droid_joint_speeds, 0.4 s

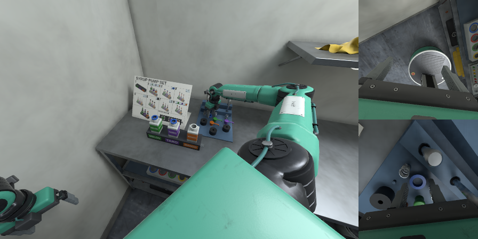R joints 56 83 -75 84 -92 71 3, 484 -660 32, 0 1 -100, -5 -100 -1, 46. L joints 53 53 -60 129 73 -103 68, 437 231 119, 0 0 -100, 0 -100 0, 110. Torso joints 678. Base. Head -40 44. Camera 118 -54 633, 55 -46 -70, -64 -77 0

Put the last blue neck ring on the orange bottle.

[-0.01, -0.02, -0.04, -0.02, 0.00, -0.04, 0.00, 0.58, 0.00, 0.00, 0.00, 0.00, 0.00, 0.00, 0.00, 0.00, 0.000, 0.000, 0.000, 0.000, 0.00, 0.00]
